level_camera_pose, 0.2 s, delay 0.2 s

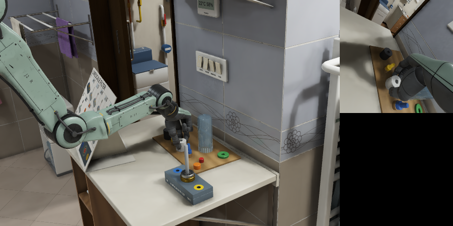R -7 710 1378, 16 99 -6, 35 0 94, 32, tips 19 29 149, 31 80 150, 8 80 149, -13 49 72. Base. Camera 753, -3 39 92, 100 7 0
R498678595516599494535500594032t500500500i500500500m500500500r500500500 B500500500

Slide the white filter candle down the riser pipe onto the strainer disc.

R498669594516599495535500594017t501511498i499493498m500497499r500502496
